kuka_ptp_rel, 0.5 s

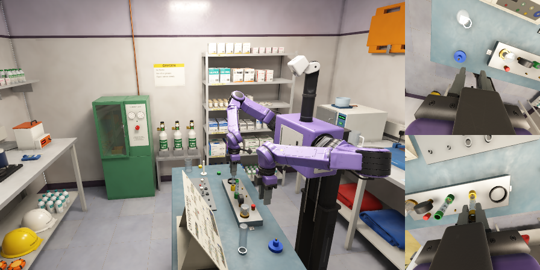R joints 126 34 50 122 -52 -71 99, 399 -114 152, 0 0 -100, -11 -99 0, 17. L joints 137 67 47 127 -46 -98 82, 401 260 214, 0 0 -100, 0 -100 0, 32. Torso joints 827. Base. Camera 850 1047 792, -22 -92 -32, -97 23 -1

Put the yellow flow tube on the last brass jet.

R: PTP_REL {A1 -0.94, A2 -0.39, A3 -0.73, A4 0.02, A5 -1.71, A6 1.34, A7 0.17}
R: GRIP(0.0)
